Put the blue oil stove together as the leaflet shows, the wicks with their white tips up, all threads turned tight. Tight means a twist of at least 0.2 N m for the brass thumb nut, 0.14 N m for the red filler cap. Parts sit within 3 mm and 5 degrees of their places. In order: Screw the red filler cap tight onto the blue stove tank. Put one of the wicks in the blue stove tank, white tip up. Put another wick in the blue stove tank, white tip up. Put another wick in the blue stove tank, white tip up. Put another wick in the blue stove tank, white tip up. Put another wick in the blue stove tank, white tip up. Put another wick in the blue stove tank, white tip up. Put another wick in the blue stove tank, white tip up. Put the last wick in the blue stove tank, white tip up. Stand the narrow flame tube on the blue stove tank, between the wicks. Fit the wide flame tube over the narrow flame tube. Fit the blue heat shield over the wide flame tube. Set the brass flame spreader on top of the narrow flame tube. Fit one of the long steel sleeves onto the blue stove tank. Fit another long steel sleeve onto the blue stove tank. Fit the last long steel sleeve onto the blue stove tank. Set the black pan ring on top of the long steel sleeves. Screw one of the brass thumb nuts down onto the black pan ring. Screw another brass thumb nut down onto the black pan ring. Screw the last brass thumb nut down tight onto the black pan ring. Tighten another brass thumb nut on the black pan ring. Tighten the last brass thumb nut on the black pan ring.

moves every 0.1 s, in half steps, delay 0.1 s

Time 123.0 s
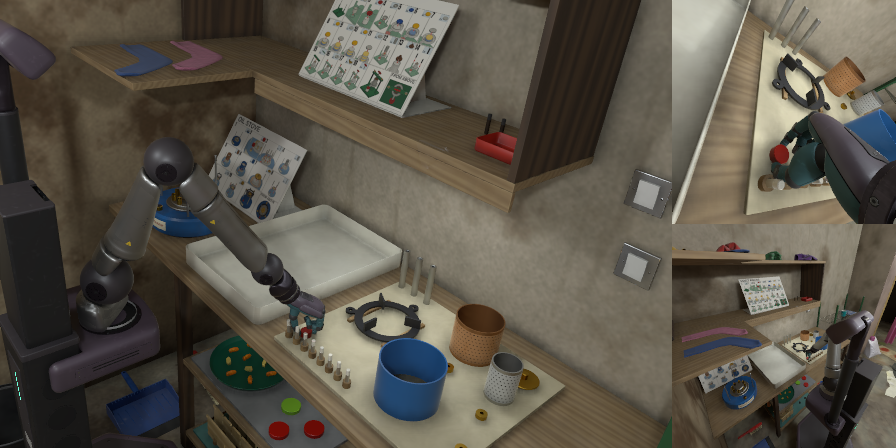C527 R503744563500600500596500528015t515526624i515568626m506543575r490540566l478539560e425623537

Rt501511497i501488497m500500497r500500497l501500497
Rt501513496i501487496m500500497r500500497
R499490501500498500500t501513497i502487497m500500497r500500497l501500497
R499474504t501513497m500500497r500500497
R495454520500496500500m500500497r500500497l500500498
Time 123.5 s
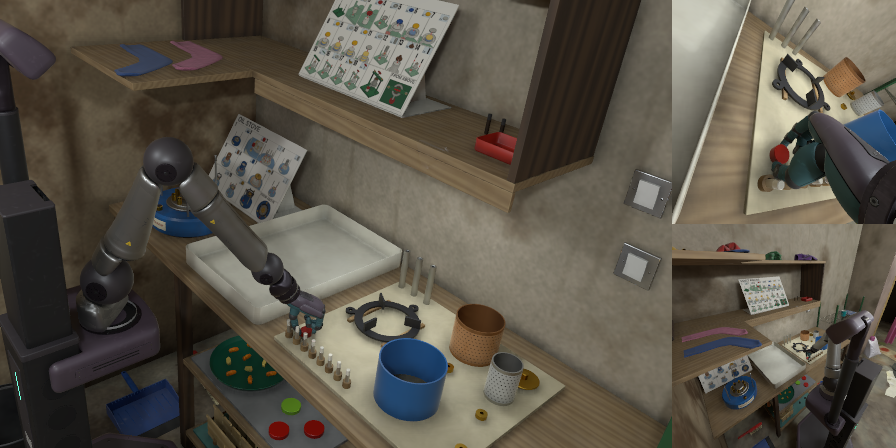C527 R503743564500600500596500529013t515527624i516566625m507543571r490540562l479539556e425623537

R491440543500492500500i501487496m500500497r500500497l500500498
R483430571500486500500
R476426592500482500500m500500497r500501497l500501498
R465428603500478500500
R457432609500476500500m500500497l500501498
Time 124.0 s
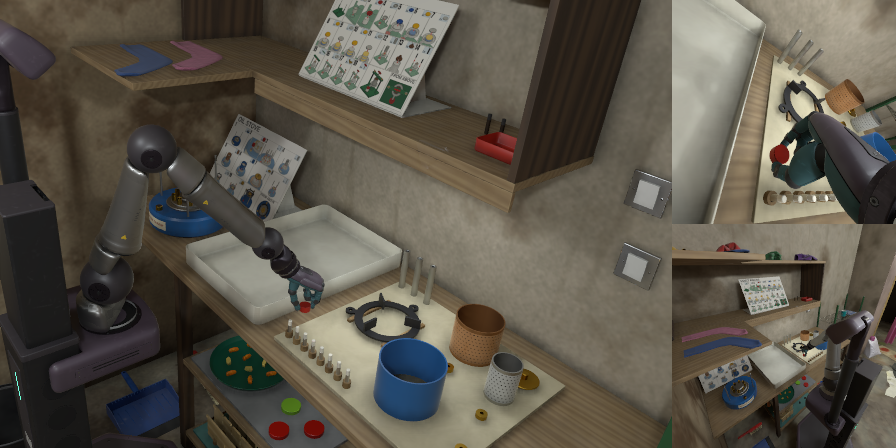C527 R500730576500600500593500537013t515527624i515566625m507544566r490540558l479540553e416619542

R448438610501474501500
R442442610501474501500m500501498r500501499
R434446608501474501500
R430448606500472500500m500501499r499501499l500501499
R424450604500470500500
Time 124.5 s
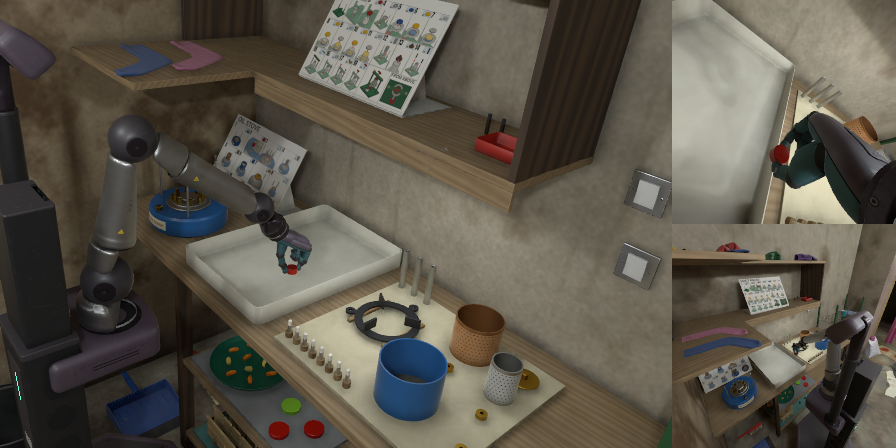C527 R488717600500600500584500554013t515527624i515566625m507544563r490541557l478541552e405616546

R419450600501470499500
R414452597501468499500t500513497r500502499
R411456594501468501500
R408458592501466501500
R405460589501466501500
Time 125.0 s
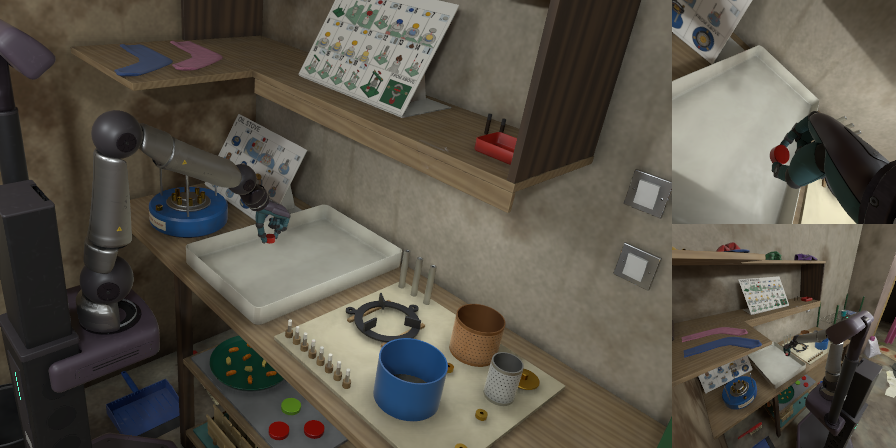C527 R470707622500600500570500572013t514527624i515566625m507545563r490543555l478542551e397614546

R400462585500466500500
R397464582500466500500
R395466582500466500500
R392468580501466501500
R391470577501466501500
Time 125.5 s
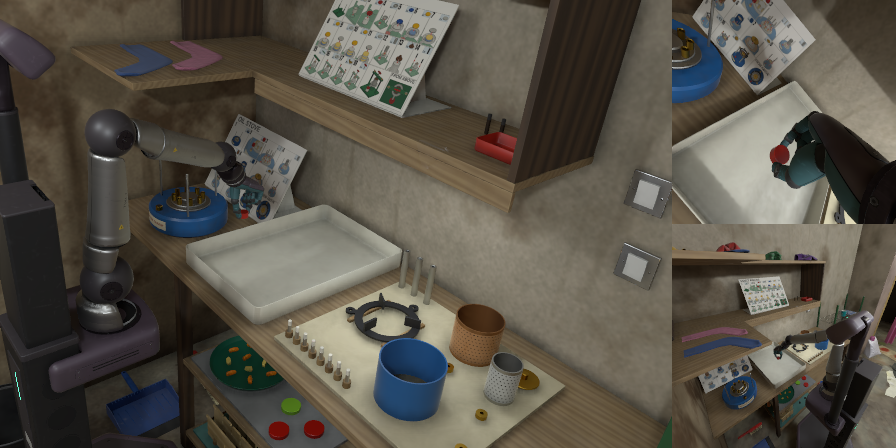C527 R449700640501600500549500587013t514527624i515566625m507545563r490543555l478542551e394614546

R389474574501466501500
R387476573500466500500
R386480571500468500500
R384484570501468501500
R383488569501468501500
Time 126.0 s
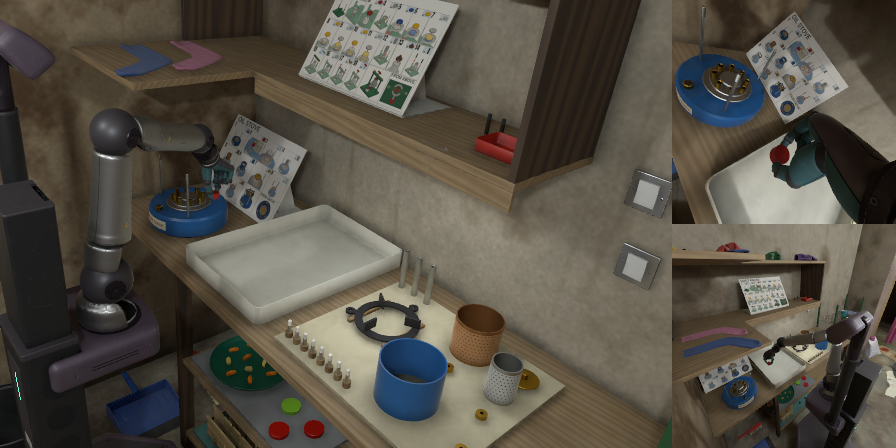C527 R425695657501600500526500596013t514527624i515566625m507545563r490543555l478542551e395614549

R383494569501468501500
R383500569500470500500
R385510569500470500500
R385518569500472500500
R388530568501472501500
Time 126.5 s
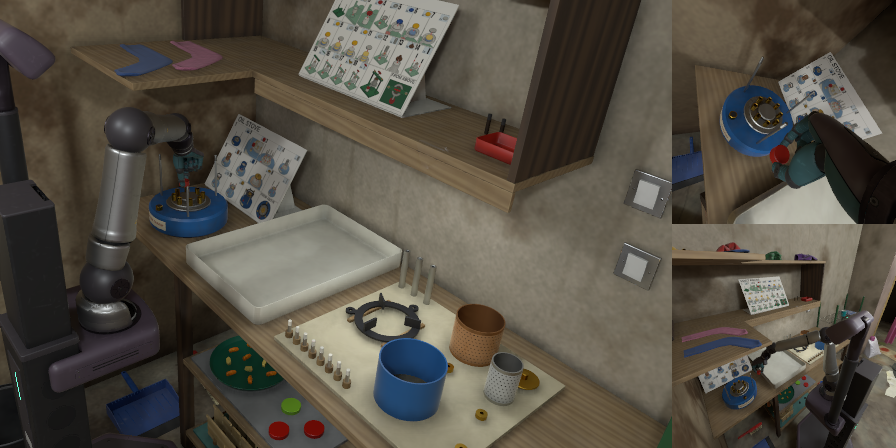C527 R400695672501600499503501600013t514527624i515566625m507545563r490543555l478542551e400616558

R395544570501474501500
R407562569501474501500
R422580570501476501500
R443592565501478501500
R464598557501482501500
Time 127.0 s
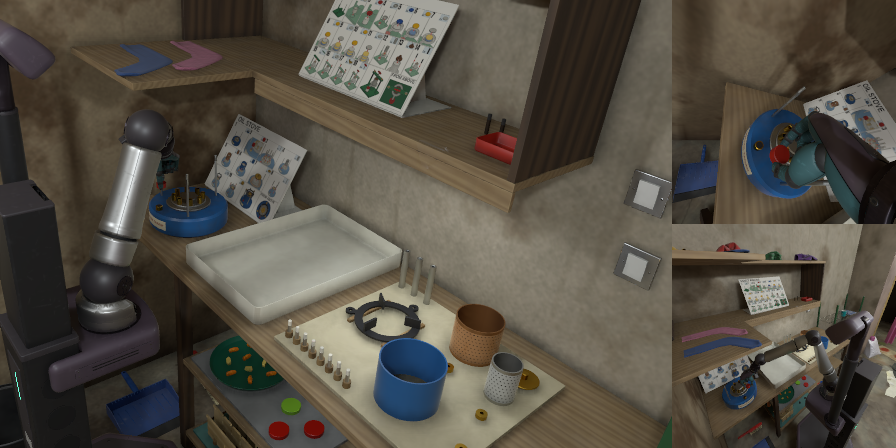C527 R379707688500600499484501599013t514527624i515566625m507545563r490543555l478542551e404623577

R483590542503486500500
R494572524
R499548510
R499522501500498500500
hold
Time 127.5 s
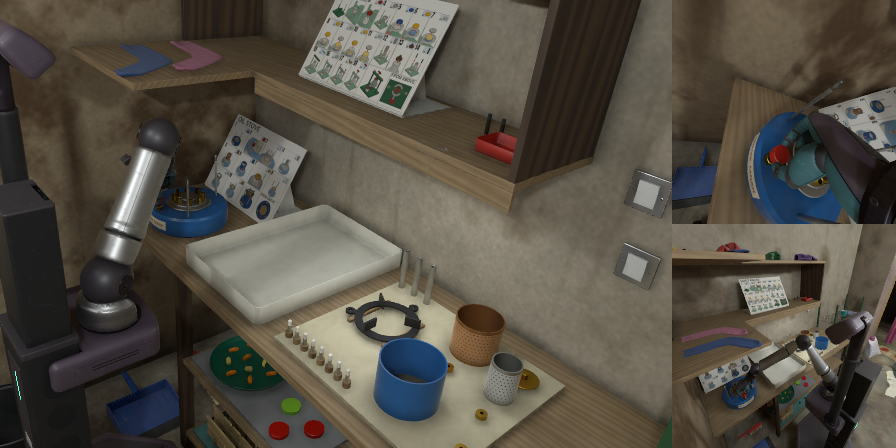C527 R376723695500600500476500597013t514527624i515566625m507545563r490543555l478542551e406632592

R500500497500500500500
hold
hold
R500500494
R500504492
R500508492
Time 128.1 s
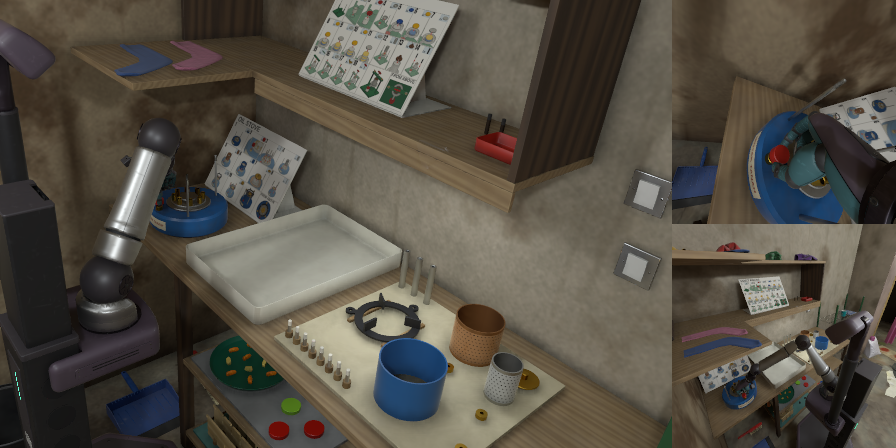C527 R376724695500600500476500597013t514527624i515566625m507545563r490543555l478542551e406633592

R500512494
R500514497
R500514497
R500514497
R500514497500502500500
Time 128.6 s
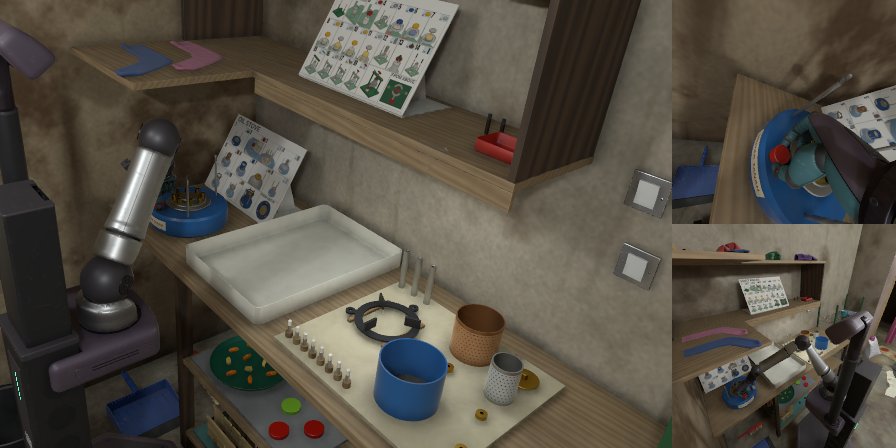C527 R376727695500600500476500597013t514527624i515566625m507545563r490543555l478542551e406633593

R500514497500516500500
R500506497500530500500
R500506494499542499500
R501506496499546499500
R501506496500548500500t503513497e418490498
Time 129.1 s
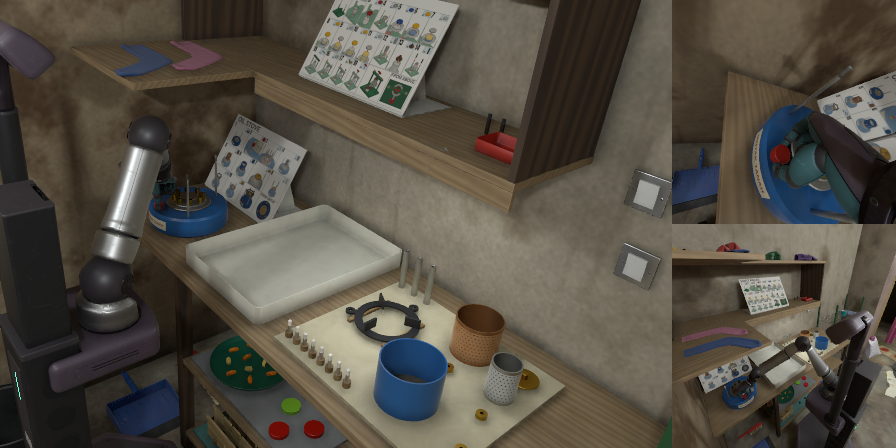C527 R376728695500600500490500599013t513528624i515566625m507545563r490543555l478542551e398631593

R501506496500548500500
R501504496500548500500
R501504496499548499500
R501504496499548499500
R501506496499548499500
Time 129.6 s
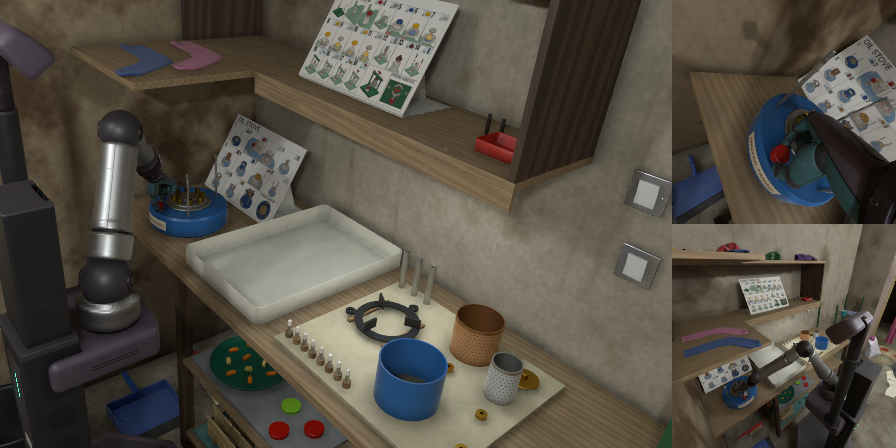C527 R376728695499600500524500597013t514528624i515566625m507545563r490543555l478542551e382630592

R501504496501548499500
R500504497501548499500
R500504497501548499500
R500504497499548499500
R501504496500548500500
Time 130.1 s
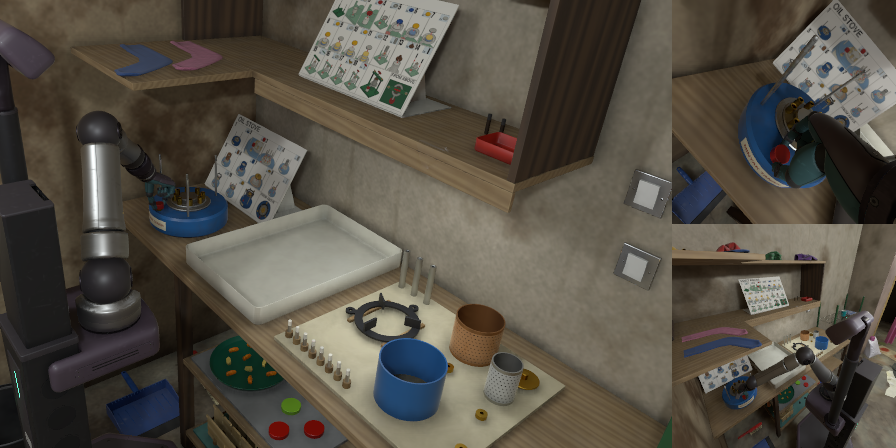C527 R376728695500600501556500583013t514527624i515566625m507545563r490543555l478542551e370632593

R501504496500546500500
R501498496500534500500
R500492497
hold
R500492497
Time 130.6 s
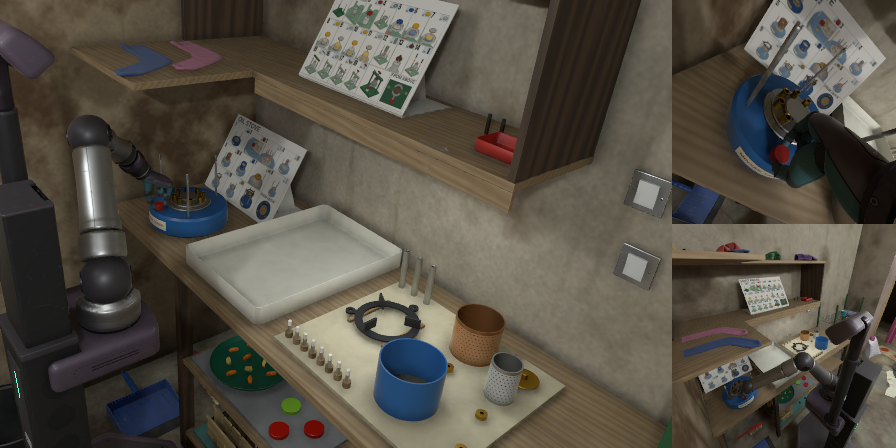C527 R376728695500600500576500565013t514527624i515566625m507545563r490543555l478542551e364635595

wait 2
R498494496t501507499i501494499
R495492493t500500499i500499500
R493492490t500498500i500502500
R488492489t500496500i500503500
R487492488t500492500i500505499m500499503r500499502l500499501
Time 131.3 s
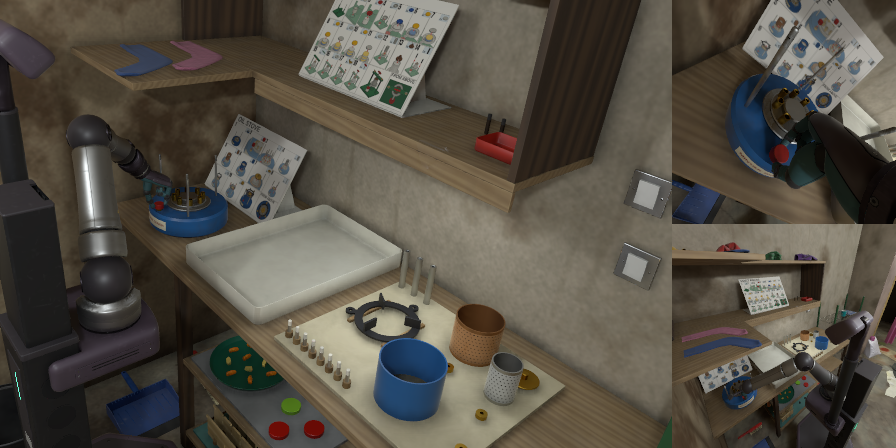C527 R375727694500600500577500564016t514527624i515570626m507545563r490543555l478542551e364635595

R490494488500498500500i500505499m500499507r500496504l501497503
R494496486500494500500m500498507r500499505l500499504
R501498484500488500500m500500506r500499503l500499503
R504498484500486500500m500500505r500501505l500501504
R505498483500484500500
